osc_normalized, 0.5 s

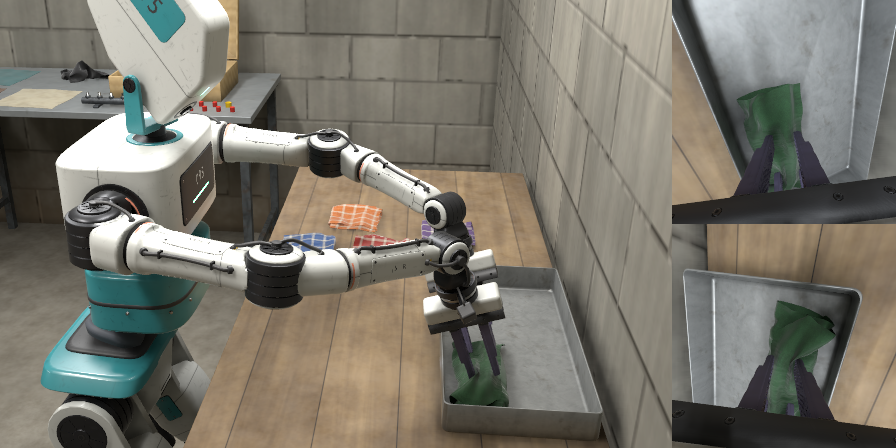R 679 -113 54, 31 14 -94, -95 -2 -31, 32. L 677 -29 56, 30 -27 -91, 95 2 31, 32. Base. Camera 571 -1337 876, -12 91 -41, 99 13 0

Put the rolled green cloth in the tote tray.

[0.055, -0.001, 0.023, -0.001, -0.041, 0.001, -0.03, 0.055, 0.002, 0.020, 0.000, -0.042, -0.002, -0.03, 0.000, 0.000, 0.000]
